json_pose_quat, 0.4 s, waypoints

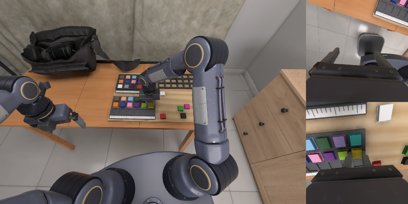R 470 -72 41, -6 -4 -100, -19 -98 5, 29. L 288 278 252, 0 0 -100, 0 -100 0, 110. Base. Camera 41 -11 717, 54 -10 -83, -17 -99 0
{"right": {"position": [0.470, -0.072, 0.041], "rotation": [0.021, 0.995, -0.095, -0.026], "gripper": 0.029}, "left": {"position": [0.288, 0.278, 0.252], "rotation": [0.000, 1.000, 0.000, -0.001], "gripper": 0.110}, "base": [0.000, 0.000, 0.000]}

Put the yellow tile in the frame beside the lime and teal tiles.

{"right": {"position": [0.469, -0.073, 0.038], "rotation": [0.000, 0.995, -0.095, 0.001], "gripper": 0.000}}
